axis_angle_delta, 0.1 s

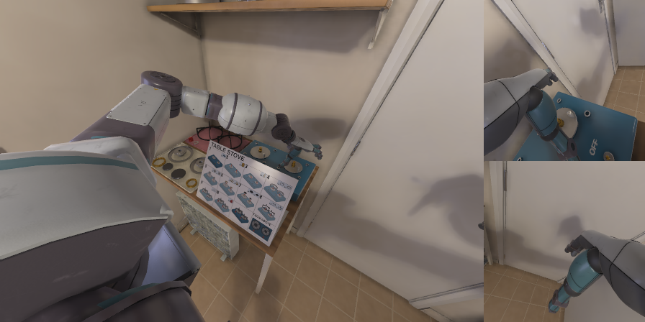R 672 -287 245, 0 0 -100, 100 0 0, 119, tips 21 -14 152, 30 130 154, 6 130 155. L 723 273 135, 4 -6 -100, -86 50 -6, 119, tips 21 44 131, 30 -160 130, 6 -160 132. Base. Head 45 42. Camera 98 59 687, 53 53 -67, 71 -71 0

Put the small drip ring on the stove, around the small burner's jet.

right position: 0.0 0.0 0.0
left position: -0.4 0.7 0.9; thumb: 0.0 -0.7 0.8; index: 0.0 0.3 0.4; middle: 0.0 0.3 0.4
base: 0.0 0.0 0.0
